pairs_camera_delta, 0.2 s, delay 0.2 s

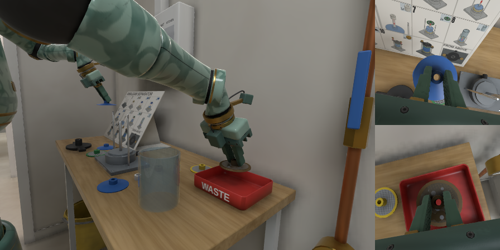R 124 87 496, 38 80 46, 63 13 -76, 21. L -349 -112 827, 39 81 45, 63 12 -77, 21. Base. Camera 240, 3 -99 -14

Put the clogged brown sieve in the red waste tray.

R: position x=-3 y=+17 z=+5 rotation rx=+0.1 ry=+0.0 rz=+0.0 grip=-21 | L: position x=+0 y=+0 z=+0 rotation rx=+0.0 ry=-0.1 rz=+0.0 grip=-21 | base forward=+0 left=+0 turn_left=+0.0
